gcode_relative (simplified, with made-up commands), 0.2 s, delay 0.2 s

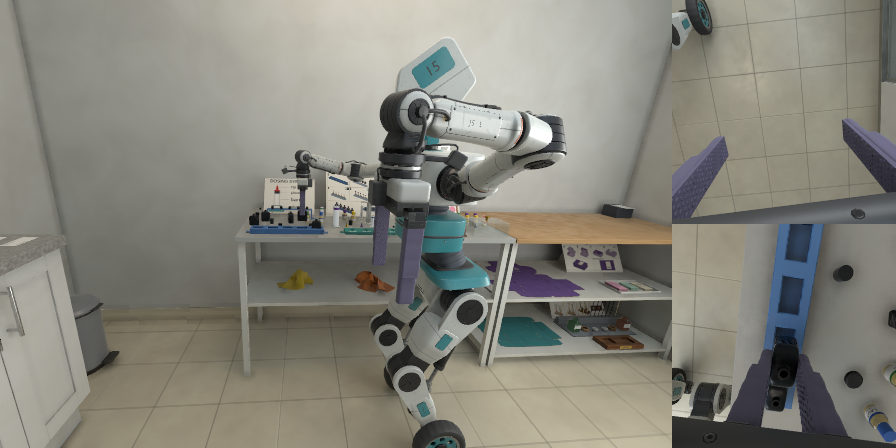R 492 -397 105, 0 0 -100, -5 -100 0, 26. L 386 600 245, 0 0 -100, 0 100 0, 128. Base. Camera 555 1061 469, -15 -95 -28, -99 14 4

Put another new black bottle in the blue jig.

T1 G91 G1 X2.0 Y1.2 Z-18.3 A-0.2 B0.4 C0.5 S0.0
